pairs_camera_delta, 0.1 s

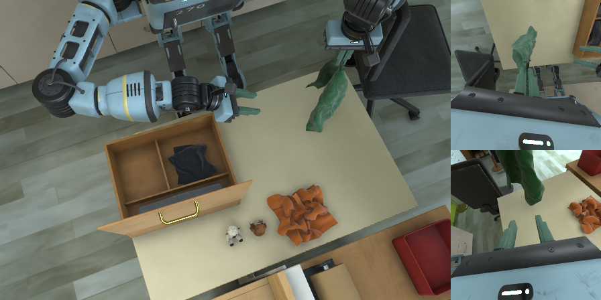R 76 -127 1100, 83 5 55, 18 92 -34, 39. L 274 -216 962, 1 33 94, -100 1 0, 2. Base. Camera 2017, 1 -34 -94

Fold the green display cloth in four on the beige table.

L: position x=+0 y=+0 z=+0 grip=+1 | base forward=+0 left=+0 turn_left=+0.0
